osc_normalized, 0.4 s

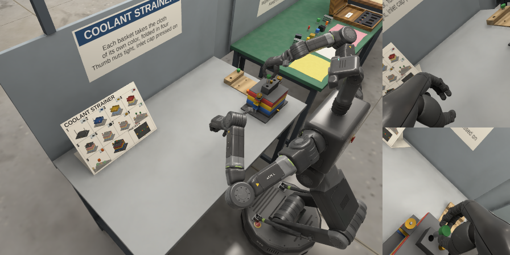R 416 -144 250, 1 0 -100, 99 14 0, 15, tips 15 31 124, 24 60 125, 6 62 125, -10 43 56, -22 42 51. L 397 281 163, -1 -9 -100, -99 17 0, 28, tips 15 -25 124, 24 -68 125, 6 -69 125, -10 -40 66, -22 -39 59. Base. Camera -93 1021 1188, 45 -48 -75, -73 -68 0

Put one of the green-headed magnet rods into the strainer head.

[-0.015, 0.002, -0.006, 0.000, 0.000, 0.000, 0.99, 0.000, 0.000, 0.000, 0.000, 0.000, 0.000, 0.000, 0.000, 0.000, 0.000, 0.000, 0.000, 0.000, 0.000, 0.000, 0.000, 0.001, 0.000, 0.000, 0.000, 0.000, 0.41, 0.000, 0.000, 0.000, 0.000, 0.000, 0.000, 0.000, 0.000, 0.000, 0.000, 0.000, 0.000, 0.000, 0.000, 0.000, 0.000, 0.000, 0.000]
